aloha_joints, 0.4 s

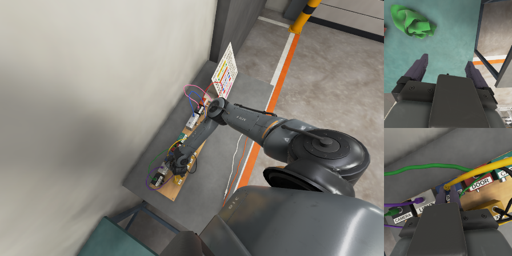R joints 53 16 -116 89 -25 -64 137, 398 -28 107, 55 1 -84, 2 -100 0, 13. L joints -2 3 67 102 13 -104 -79, 166 627 222, 0 0 -100, 0 -100 0, 94. Torso joints 728. Base. Head -45 68. Camera 200 -40 976, 26 -26 -93, -71 -71 0
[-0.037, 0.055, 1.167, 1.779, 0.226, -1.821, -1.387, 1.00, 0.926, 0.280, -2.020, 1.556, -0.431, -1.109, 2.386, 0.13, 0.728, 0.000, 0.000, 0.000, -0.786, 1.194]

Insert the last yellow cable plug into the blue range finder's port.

[-0.037, 0.055, 1.168, 1.779, 0.226, -1.821, -1.387, 1.00, 0.923, 0.272, -2.035, 1.537, -0.411, -1.099, 2.380, 0.00, 0.728, 0.000, 0.000, 0.000, -0.786, 1.194]
